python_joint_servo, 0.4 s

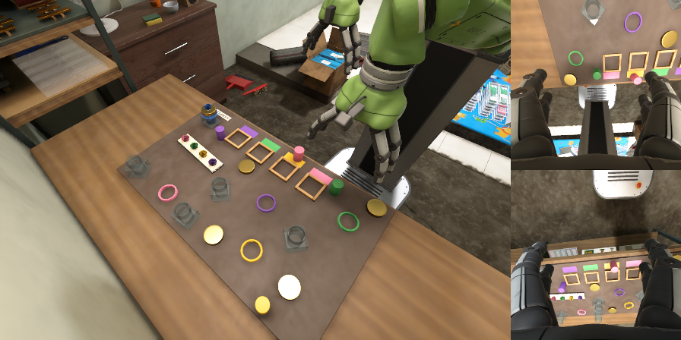R joints 3 -64 92 90 106 164 13, 323 -205 256, 0 0 -100, 0 100 0, 126, tips 18 -74 147, 18 74 147, -18 74 147, -18 -74 147. L joints -19 23 58 28 126 140 -125, 585 31 266, 0 0 -100, 0 -100 0, 126, tips 18 74 147, 18 -74 147, -18 -74 147, -18 74 147. Torso joints 793. Base. Camera 903 128 606, -38 -44 -81, -73 68 -3
right.servo_j([0.049, -1.114, 1.604, 1.570, 1.845, 2.862, 0.225])
right.gripper.move(0.126)
right.move_thumb(0.018, -0.074, 0.147)
right.move_index(0.018, 0.074, 0.147)
right.move_middle(-0.018, 0.074, 0.147)
right.move_ring(-0.018, -0.074, 0.147)
left.servo_j([-0.323, 0.393, 1.016, 0.488, 2.205, 2.437, -2.184])
left.gripper.move(0.126)
left.move_thumb(0.018, 0.074, 0.147)
left.move_index(0.018, -0.074, 0.147)
left.move_middle(-0.018, -0.074, 0.147)
left.move_ring(-0.018, 0.074, 0.147)
torso.move(0.793)
base.move(0.000, 0.000, 0.000)

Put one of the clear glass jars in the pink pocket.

right.servo_j([0.052, -1.112, 1.604, 1.566, 1.846, 2.861, 0.224])
left.servo_j([-0.324, 0.396, 1.011, 0.488, 2.206, 2.435, -2.182])
base.move(0.061, -0.059, 0.025)
